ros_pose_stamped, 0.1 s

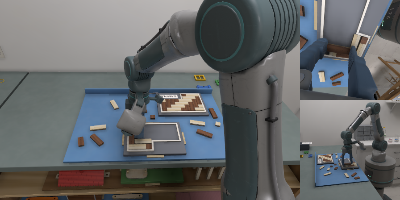R 447 111 52, -17 4 -98, -95 25 18, 60. Base. Camera -37 245 597, 75 -26 -61, -30 -95 4
pose: {position: {x: 0.4469, y: 0.1106, z: 0.0525}, orientation: {x: 0.608, y: -0.789, z: -0.070, w: 0.054}}
gripper: {position: 0.0595}
base: {forward: 0.0000, left: 0.0000, turn_left: 0.000}

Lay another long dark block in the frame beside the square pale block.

pose: {position: {x: 0.4467, y: 0.1091, z: 0.0486}, orientation: {x: 0.608, y: -0.789, z: -0.070, w: 0.054}}
gripper: {position: 0.0580}
base: {forward: 0.0000, left: -0.0002, turn_left: 0.000}
